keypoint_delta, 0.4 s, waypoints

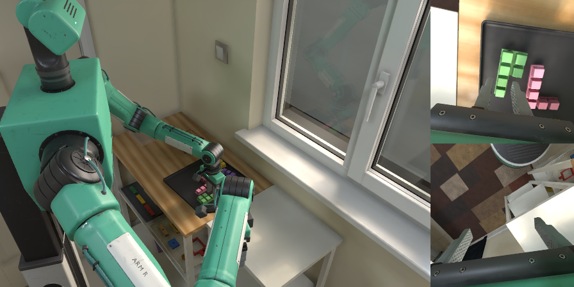R 52 835 639, 0 100 0, -25 0 97, 110. L -14 1085 1101, 0 100 0, -61 0 79, 32. Base. Camera 1129, 0 60 80, 100 0 0

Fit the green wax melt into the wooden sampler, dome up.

R500500500 L501516501 B500500500
